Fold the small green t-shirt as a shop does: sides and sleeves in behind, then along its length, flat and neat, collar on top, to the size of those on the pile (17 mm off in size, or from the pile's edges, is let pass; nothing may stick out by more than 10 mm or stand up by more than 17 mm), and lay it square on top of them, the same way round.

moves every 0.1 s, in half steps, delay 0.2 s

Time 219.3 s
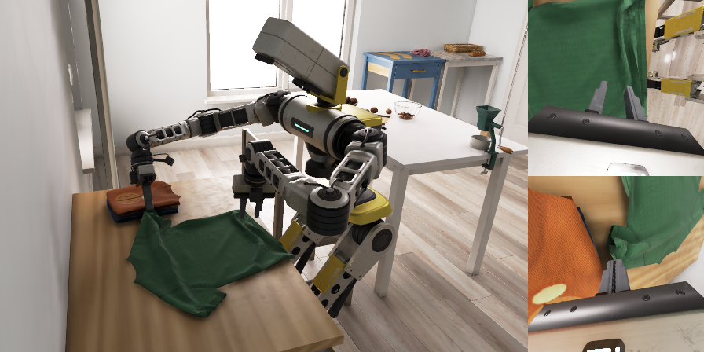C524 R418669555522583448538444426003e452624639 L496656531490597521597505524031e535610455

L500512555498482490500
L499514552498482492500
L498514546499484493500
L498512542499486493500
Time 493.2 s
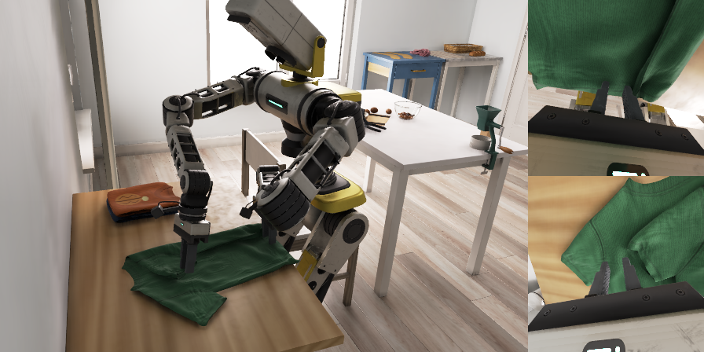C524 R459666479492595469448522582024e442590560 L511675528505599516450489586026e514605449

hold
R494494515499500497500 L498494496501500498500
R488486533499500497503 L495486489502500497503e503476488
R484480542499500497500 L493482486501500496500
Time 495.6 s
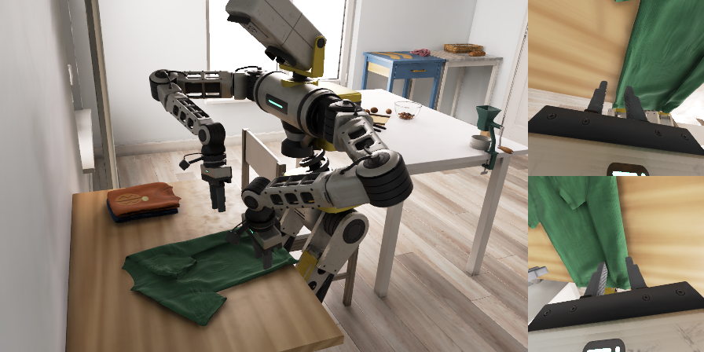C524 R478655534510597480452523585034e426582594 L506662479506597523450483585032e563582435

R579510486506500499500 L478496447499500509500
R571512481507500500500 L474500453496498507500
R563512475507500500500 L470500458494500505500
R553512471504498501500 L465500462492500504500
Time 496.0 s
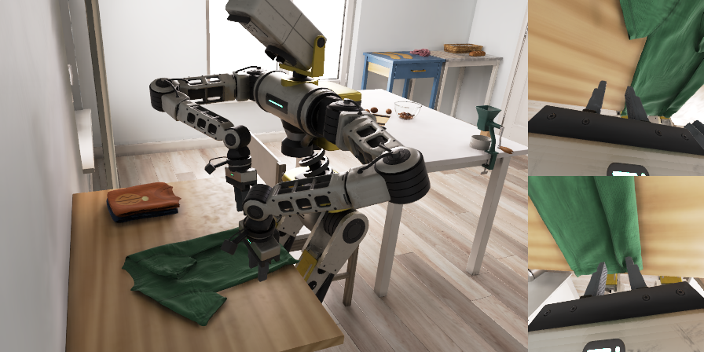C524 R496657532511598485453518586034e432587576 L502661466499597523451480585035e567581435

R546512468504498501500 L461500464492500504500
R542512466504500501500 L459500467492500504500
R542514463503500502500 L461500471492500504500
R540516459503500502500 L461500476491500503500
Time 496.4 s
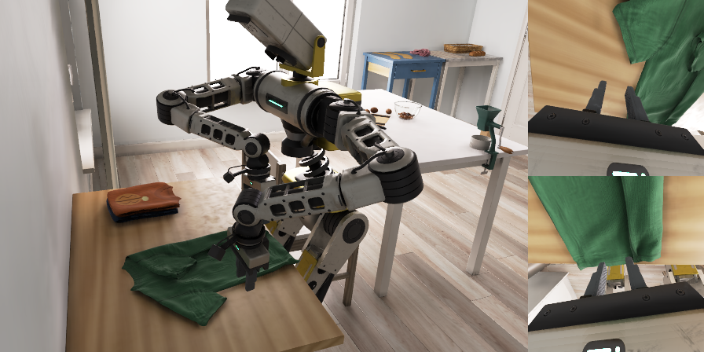C524 R507660525510599490452514587034e440591562 L494661457496598518451483586035e562581434

R538516458503500502500 L462502481492500502503
R535514459503500502500 L463506487492500502500
R531514458 L465512491492500502500e462498499
R526514458502500501500 L467516495493500500500e458498501
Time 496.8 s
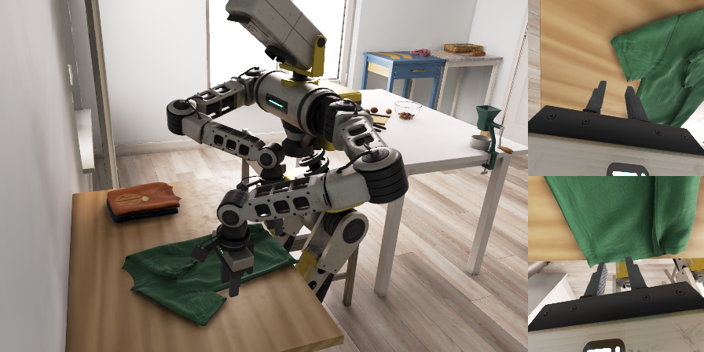C524 R516663516508599493452511587034e450594552 L485661453494599511452487587038e554581434

R521514459502500501500e538518475 L468520498494500501500e460502502
R519514462502500501500e535532485 L471522500494500501500
R515512467502500501500e531544494 L476518500496500499500
R509506480e518530498 L486510500
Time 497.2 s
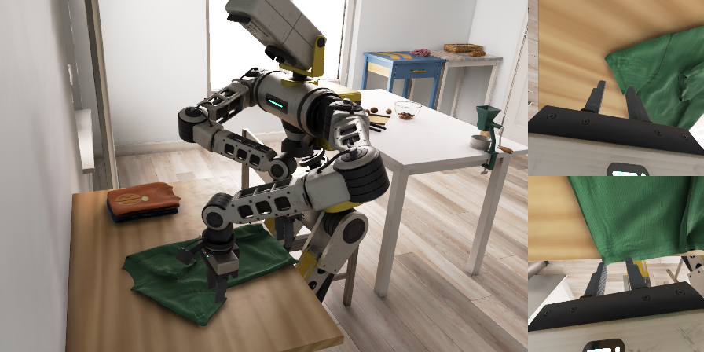C524 R522666507507600495452508587034e459599547 L478665451493600506452491587038e545581434

hold
hold
hold
hold
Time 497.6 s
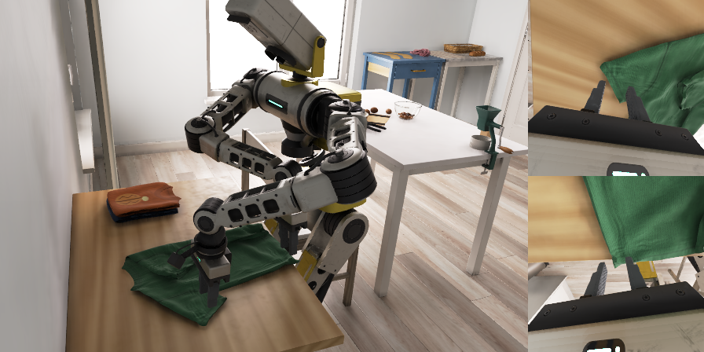C524 R523668504507600495451507587034e461603547 L476667452494600505452493587038e543582434

R497500498 L497500498 B499500500
R492500497 L492500497 B496500500
R489500495 L489500495 B494500500
R486500493 L487500494 B492500500
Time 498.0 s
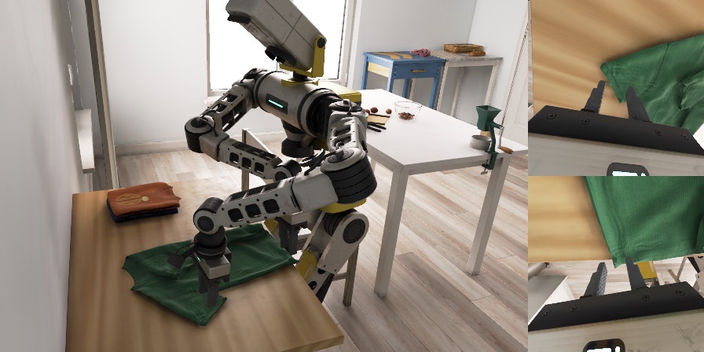C524 R523668504507600495452507587034e461603547 L475667451494600505452492587038e543582435

R481500489 L482500490 B490500500
R479500488 L479500488 B488500500
R477500487 L477500487 B486500500
R474500485 L474500485 B485500500
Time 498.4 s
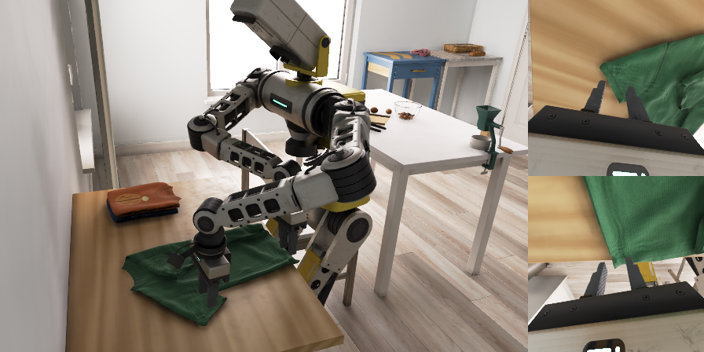C524 R523668504507600495452507587034e463602550 L475667451494600505452492587038e543582437

R473500486 L473500486 B485500500
R473500486 L473500486 B485500500
R473500486 L473500486 B485500500
R476500486 L476500486 B486500500
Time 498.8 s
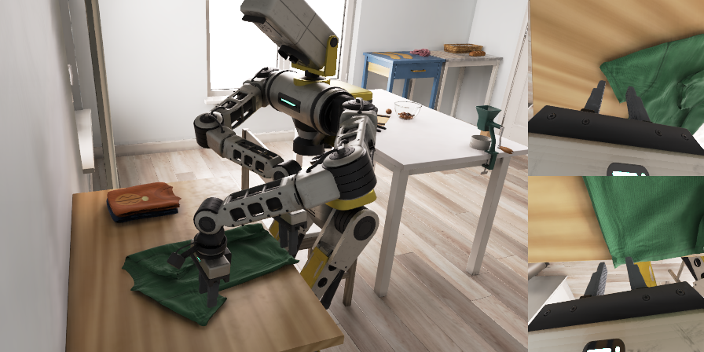C524 R523668504507600495452508587034e467601555 L475667451494600505452492587038e544583442

R479500488 L477500487 B487500500
R481500489 L481500489 B489500500
R482500490 L483500493 B491500500
R486500493 L486500493 B492500500
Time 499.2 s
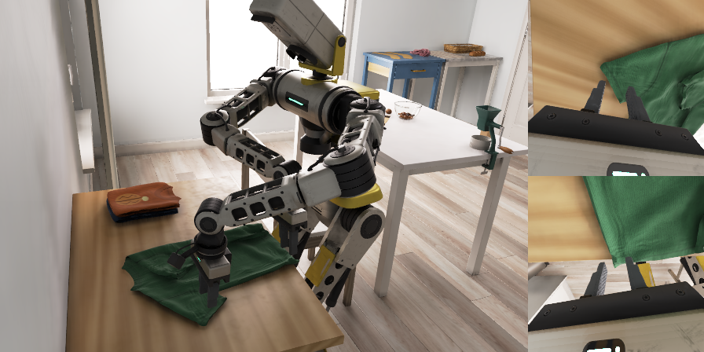C524 R523668504507600495452508587034e471601558 L476667452494600505452492587038e545584446

R489500495 L490500493 B494500500
hold
hold
hold
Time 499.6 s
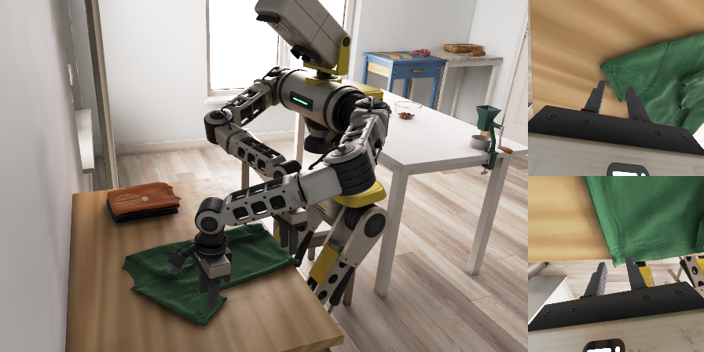C524 R523668504507600495452508587034e473601560 L476667452494600505452492587038e546584447

L500500500
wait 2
R500504500 L501504498
R501510498502500501500 L501510498
R502516497504500501500 L502518497
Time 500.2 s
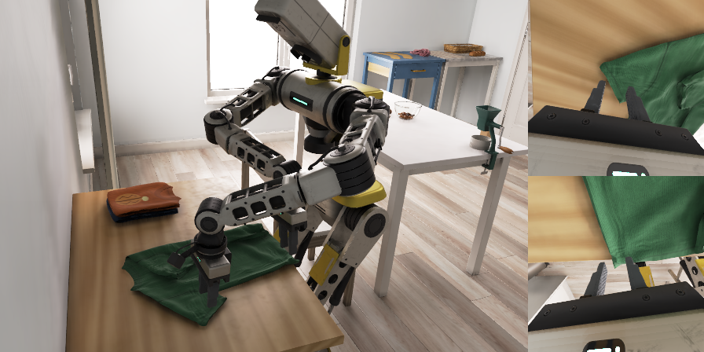C524 R523668504507600495452508587034e473601560 L475667452494600505452492587038e545584447

R503520495504500501500 L502522494498500499503
R503526495504500501500 L503526492
R503528495506500502500 L503528492499500497500
R501526496506500502500 L504528493499500497500
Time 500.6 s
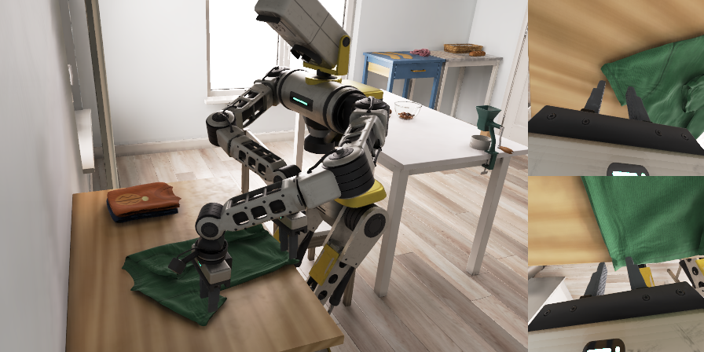C524 R524672503506600498452505587034e476603558 L476671450494600504452493587041e545587448

R502522497 L502524494
R502516497502500501500e513516499 L503518495498500499500
R501512498502500501494e512518501 L499512497498500499493
R498506503502500501500e503512502 L498506503
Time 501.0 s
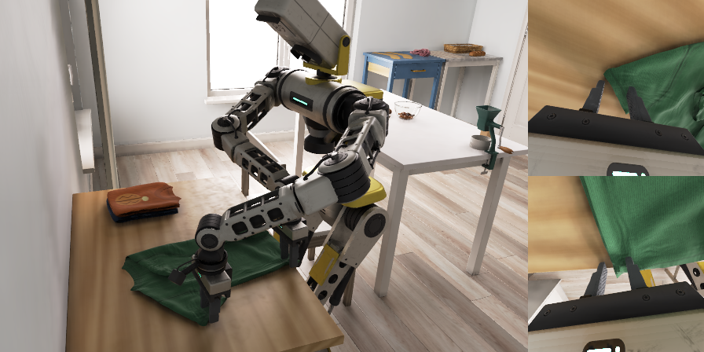C524 R524677502505600501451501587034e479606557 L477677449496600504452494587041e543589449

R497502505500500500495 L497502508500500500487
R496504507500500500500 L497502508
R496504507500500500493 L496502507500500500492
R496502507 L494502508
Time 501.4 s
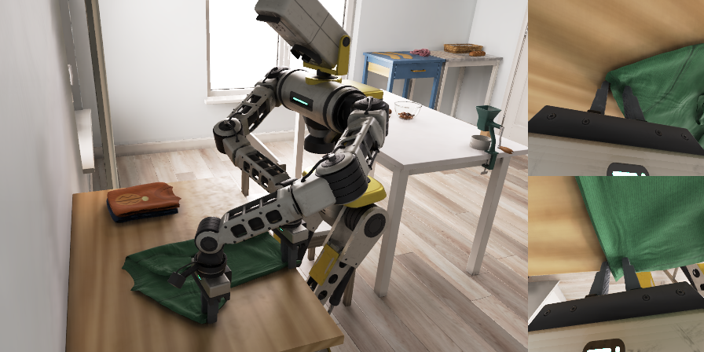C524 R524678502505600502451500587023e479607558 L476678450496600504451495587026e542590449

R496504507500500500494 L497502508500500500494
R496504507 L497502508
R496504507500500500497 L496502507500500500496
R496504507 L496502507
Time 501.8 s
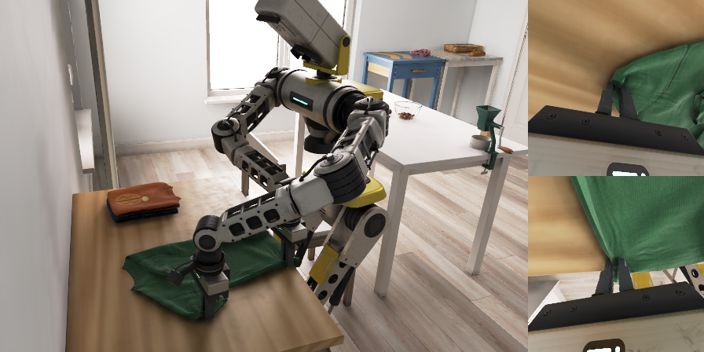C524 R523678504504600502451500587010e478607558 L475678451496600503452495587012e542590449

R497504505500500500504 L497504505
hold
hold
R498504503501500498495 L500504500501500498495
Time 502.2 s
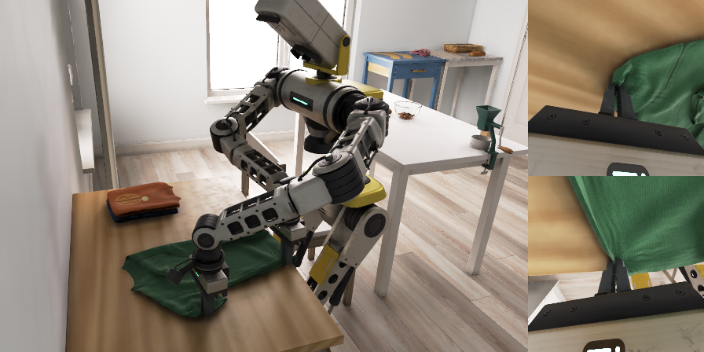C524 R523678505504600502451500587006e477607559 L474678453496600503452495587007e541590450

hold
L500504500500500500500
hold
hold
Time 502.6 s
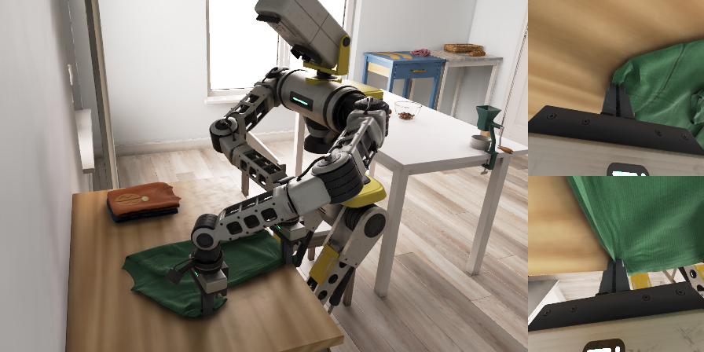C524 R523678505505600502451501587003e477607559 L474678453496600504451495587003e541590450

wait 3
R497500501 L499494502
R498496503498500499500 L498484506
R497492505497500498500 L496474507497498501500
R497488505495500497500 L493470507
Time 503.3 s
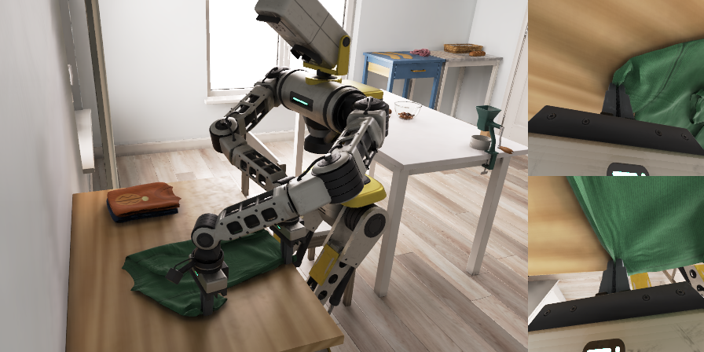C524 R522678505505600502451501587003e476607560 L474677453496600504452495587003e541589450

R496486507495500497500 L493470510497498501500
R496488507494500498500 L492468512
R496488507494498498500 L492468512497498501500
R494486508495498497500 L491468513496498502500
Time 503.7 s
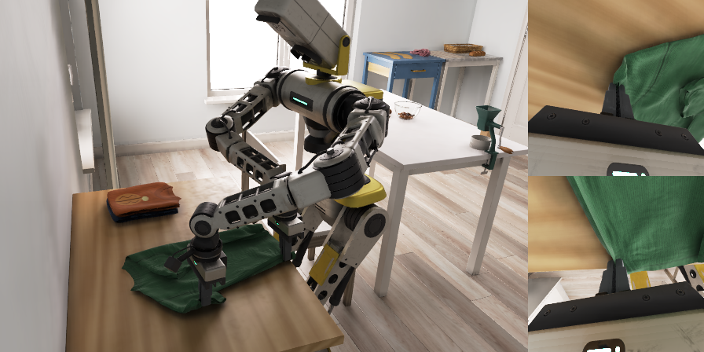C524 R522675506507600498451505587003e472606562 L473671455495600502450496587003e541586449

R494486508495498497500 L489468517
R494488508493498496500 L488466518497498501500
R493488510493498496500 L488468521497498501500
R492488512493500496500 L485470522496498502500
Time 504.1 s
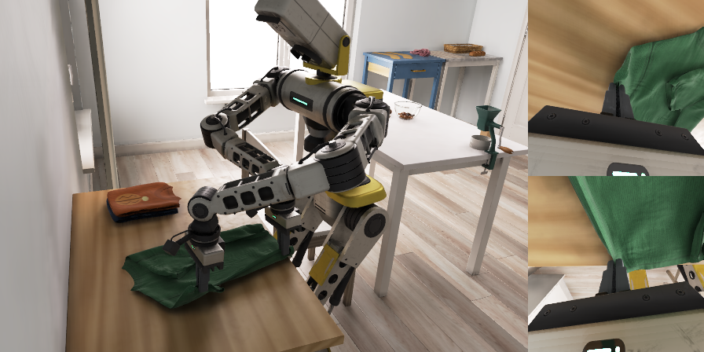C524 R520672508509599494450510586003e468605566 L471663458494600499449498586003e540582449

R492490512493500496500 L483472525496498502500
R492490512492498494500e490500510 L484474528496498502500e482480509
R491490513492498494500e478500526 L483478529496498502500
R490492515492498494500 L480480530497498501500
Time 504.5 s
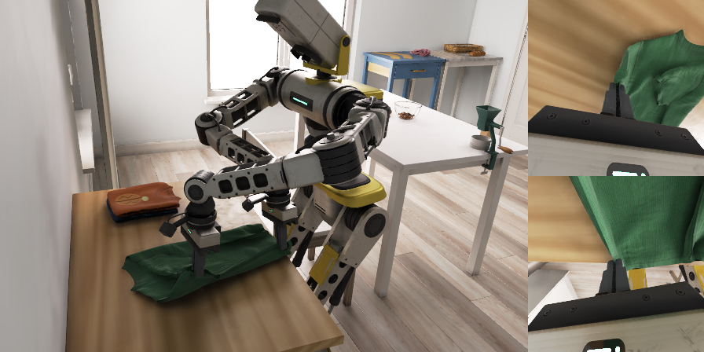C524 R519670511513599489450516585003e463605570 L467657463493600496448499585003e538578450

R490494515492498494500 L479484531497498501500
R490496515492498494500 L476486535496498502500
R490498515492498494500 L477492538494498501500
R492498516492498494500 L477496538494496501500
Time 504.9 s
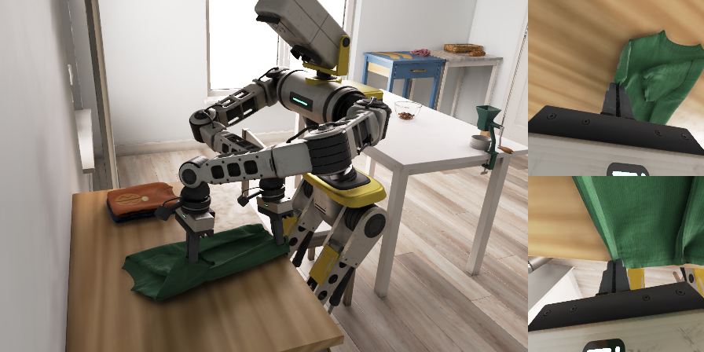C524 R517668514517597483449524583003e459605577 L463653470492599494446501584003e532576453

R492500516492498494500 L478502533493496500500
R491502513493500496500 L479506531490496500500
R491504513493500496500 L480510530490496500500
R491504513492498494500 L481512528491498499500
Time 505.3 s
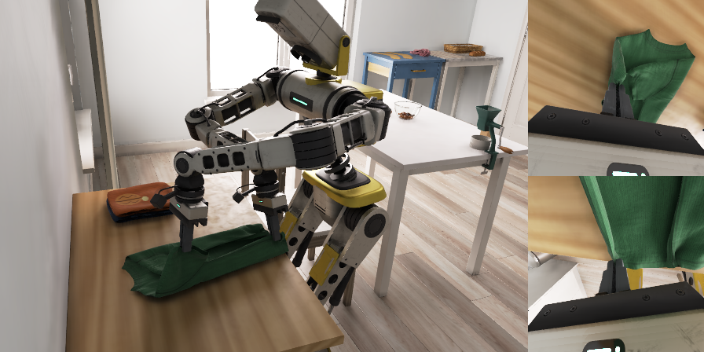C524 R514668517521595477449531581003e455606584 L458652478492599488444505583003e525576458

R491506513492498494500 L481514528491498499500
R492506512492500494500 L483514529491496499500
R492506512492500494500 L483516529491496499500
R494506513492498494500 L481518528491496499500
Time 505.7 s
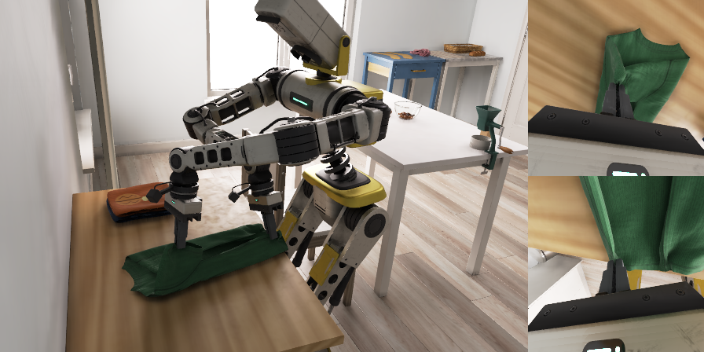C524 R513669520525593472450537578003e452608591 L454655485493598481442511581003e517577465

R492508512493498496500 L482518526491496499500
R492508512493500496500 L482518526491498499500
R492508512495500494500 L482520526491498499500
R493508510495500494500 L483520525491496499500
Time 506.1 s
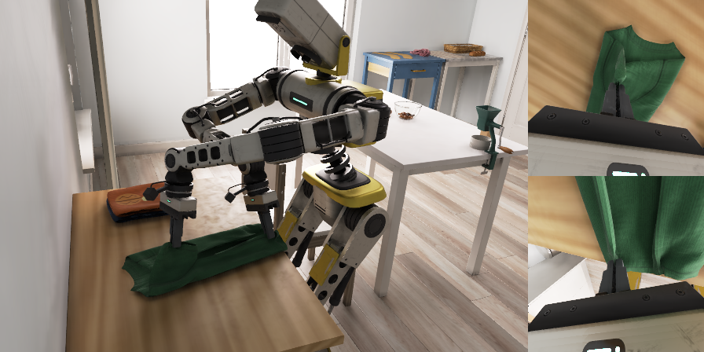C524 R511670522529590467451544575003e451610598 L450659491494597475440517578003e510580472

R493508510493500496500 L484520523493496500500
R493508510493498496500 L485522522493498500500
R494508508493498496500 L485522522493498500500
R496508507495500497500 L485520522493498500500
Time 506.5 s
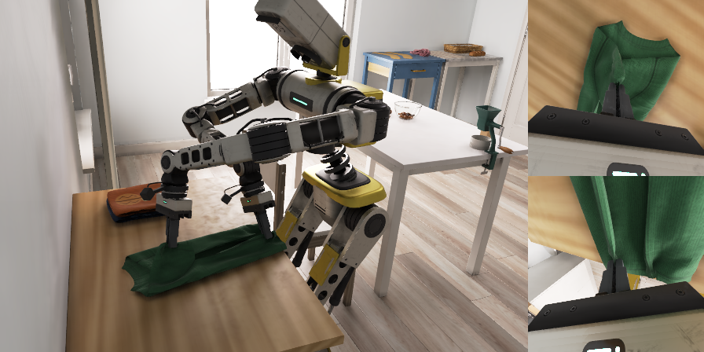C524 R509672525532587463453549573003e450611604 L446663496496595469438522575003e505584481

R494506508495500497500 L485520519493498500500
R496506507495500497500 L487520515494498498500
R496506507495500497500 L490518515496498499500
R497506505495500497500 L490516515496498499500
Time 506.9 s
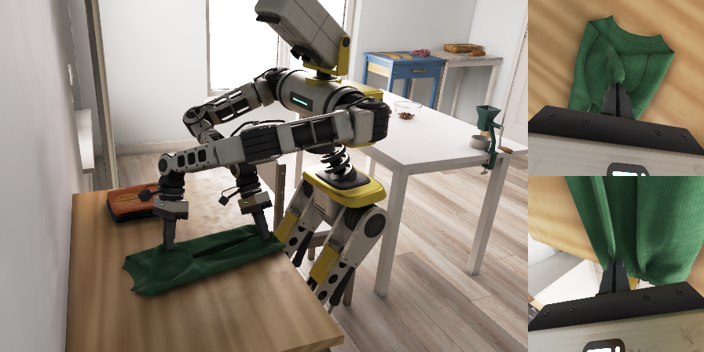C524 R508673527535584459454553571003e450612608 L443668500497593463437527573003e501588489

R497506505 L491514513496498499500
R495506504497500498500 L493512510
L497508505497500501500
hold
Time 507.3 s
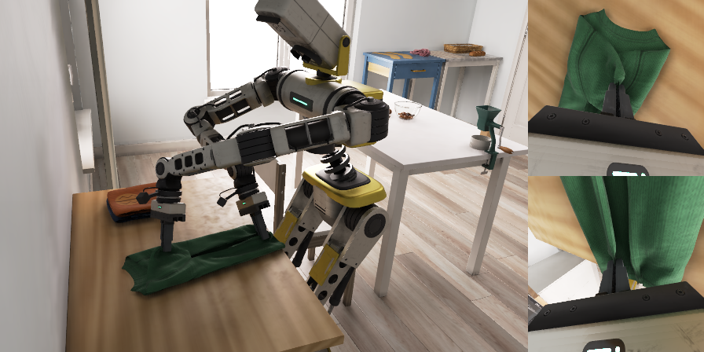C524 R507675528537582457455556569003e450613612 L441671504498592460436529571003e500591494

L500500500500500500500
hold
hold
hold
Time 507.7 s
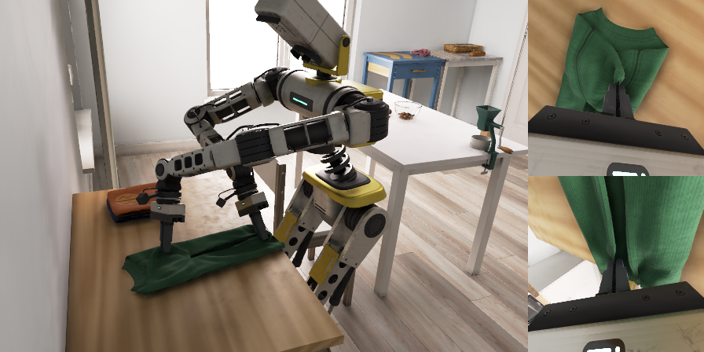C524 R507675528537582456455557569003e450613612 L441672504498592460436530571003e499592495

L499502502505500503500
R499500502 L498506503509502504500
R499498502 L498506503511504505500
R502496501500498500510 L498504506513504506510
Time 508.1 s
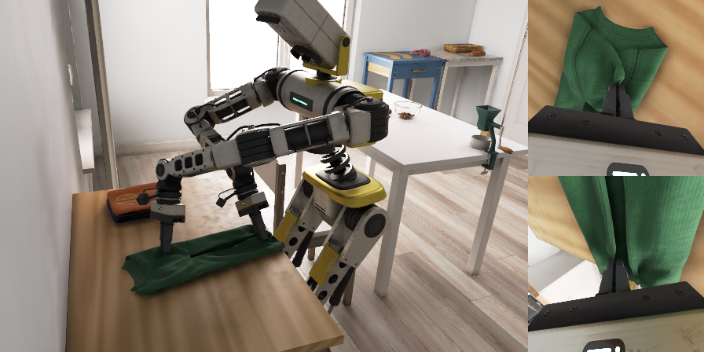C524 R507675528537582456455557569003e450613612 L440672504496593463436526573003e500591493

R502496497500500500508 L496502507514504507507
R503496495500500500515 L494502508514506507512
R503496495e498492489 L496502509514508507500
R503496495500500500506e498492489 L495500511514510507513
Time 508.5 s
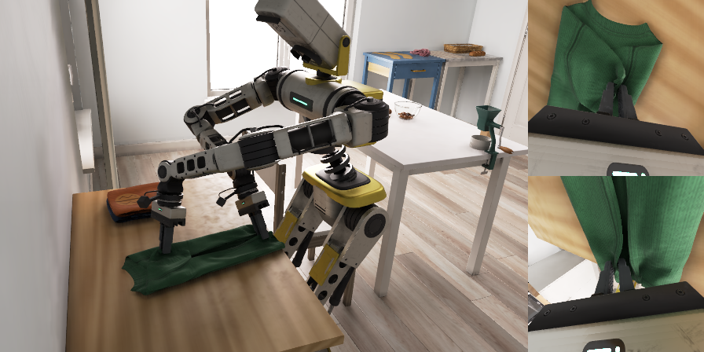C524 R507674528537582456455557569018e450613611 L439673506490596473438515577011e502591488

R502498497e501498496 L493500510514508507500
R500498500 L493502510513508506500
R498496503502500501500 L491500513511506505500
R496492509503500502500 L490500515511504505500
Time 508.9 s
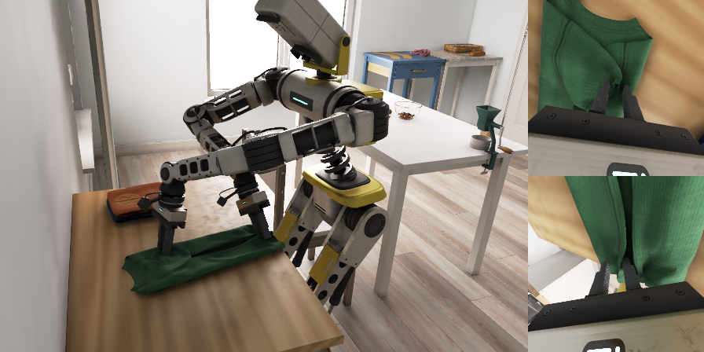C524 R508673527537582456455557569024e450612610 L438673508483597484443504582024e504591483

R494490513503498502500 L489500517511506505500
R494490513504498501500 L489500517511506505500
R494490513506500502500 L487500515511504505500
R492492512505500503500 L487500515509504504500
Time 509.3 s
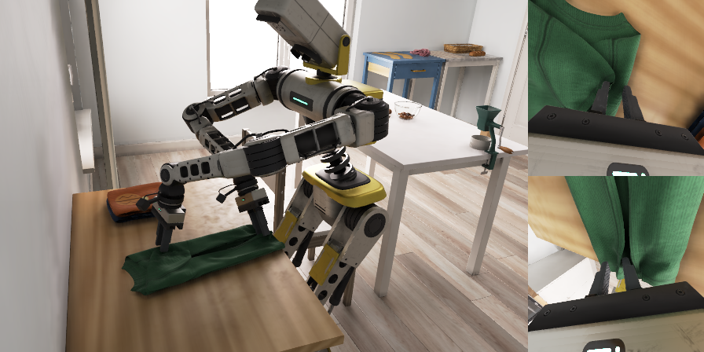C524 R507672529537584459454555570024e449610611 L436673512479598493446495584024e505592482

R493492510503500502500 L489500517509504504500
R495492511503500502500 L489500517511504505500
R497494508 L492500509
L496500502502502501500
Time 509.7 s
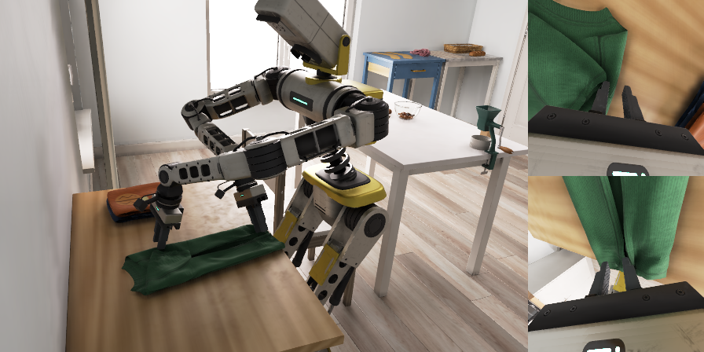C524 R505670532535586462453551572024e448608612 L433673515476597501449486585024e506594482

hold
hold
R499494497499492504503 L500492500498508499500
R501488496499486509500 L500482500495518497503
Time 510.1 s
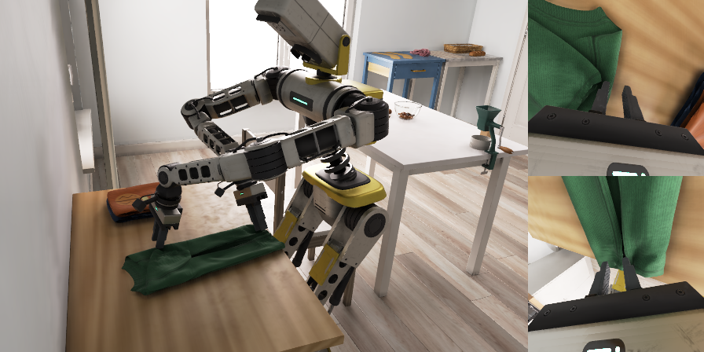C524 R505669532535586462452551572024e448607612 L432673515475597502450485585024e506594482

R501486496499484512500 L499476502495522497500
R501486496499482512500 L499476502495524497500
R499486494499480512500 L499480502493526496500
R499488494498480513504 L498484499493526496504
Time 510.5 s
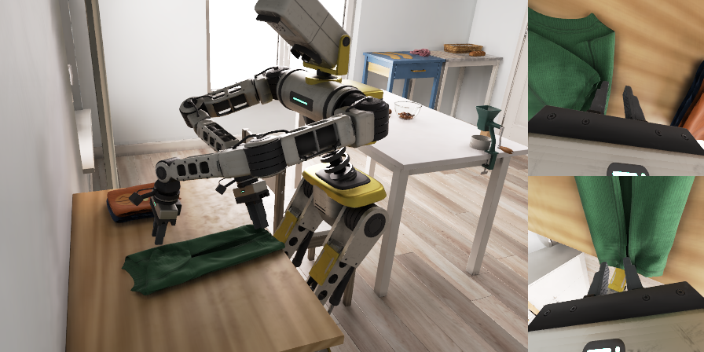C524 R505666531532588465440547565027e447604608 L432669516478598503464489593027e505592482

R500492493500480514500 L497488501493528496500
R501496491501478513503 L498492499493528496500
R500500490501474513500e499476466 L498496499495530497500
R500500490502470511503 L498498499497532498505
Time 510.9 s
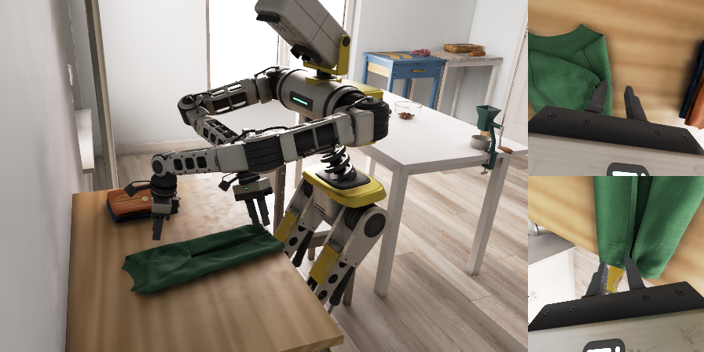C524 R505665529528591470426541554034e447600602 L432666516482598502484495599031e504590484

R501498488502468511500 L498500499498534496500
R501500488504468512500 L498502499496534495503
R501502488504468512500 L498502499496534495500
R499502487504468512505 L499500497496534495500
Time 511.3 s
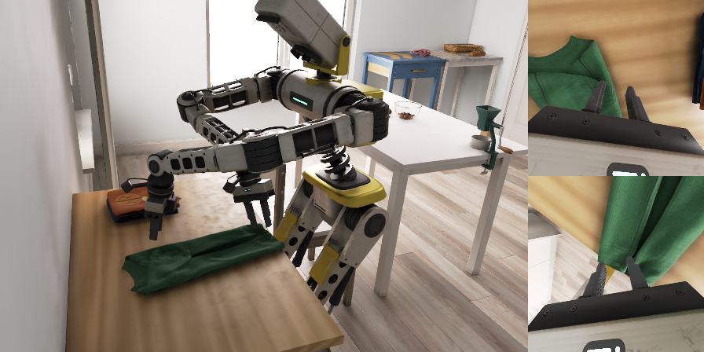C524 R505665527526594478412532535037e447596594 L432666515486599503509498600039e503591486

R500500486504468512500 L501500496498534496500
R503500485502470511503 L499502497497534498505
R501502484501470513500 L499502497495534497500
R500502486503468514503 L499502497496534495503
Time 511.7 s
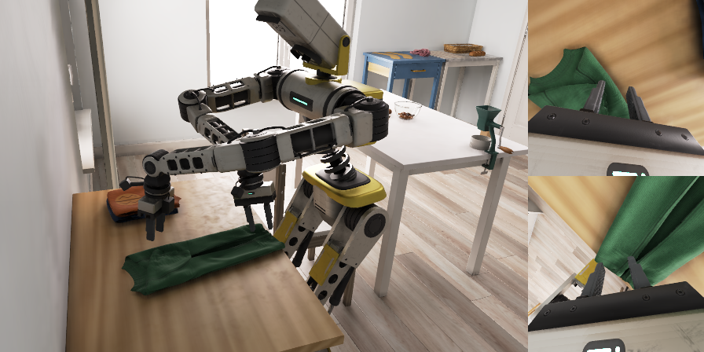C524 R505665524521597487404523513045e450593586 L431666515489599504535500594044e502592488

R501502484504468512500 L499502494496534495500
R502504482502470511500 L499502494498534496500
R502504482502470511500 L501502496497532498500
R502504482502472511504 L501502496495532497505
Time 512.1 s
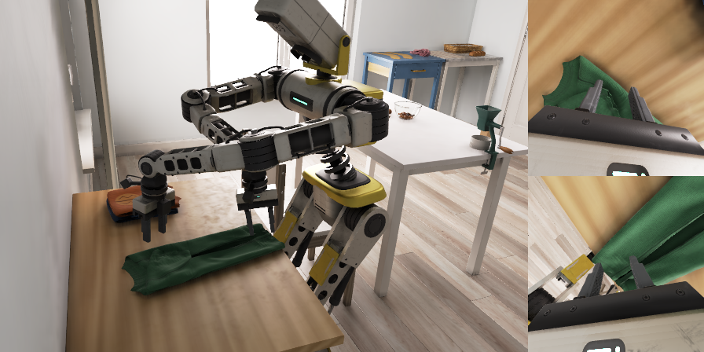C524 R506666520515599493401514490048e454591578 L431666514494600504558500581047e501593491

R501504484502472511500 L499502494496530495500
R501504484502474511500 L499502494498528496500
R502506482503476509500 L502504494497528498500
R502506482503476509504 L501504496497528498504
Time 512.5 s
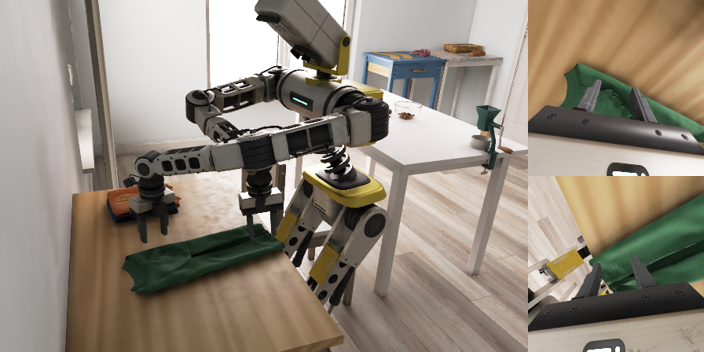C524 R506666517507600497405506469052e458590571 L431667513498600502575500566052e500593494

R501506484502476508500 L501504496498524496500
R500504486502480508500 L501504496498520496500
R501502491501488506500 L499502497498514499500
hold
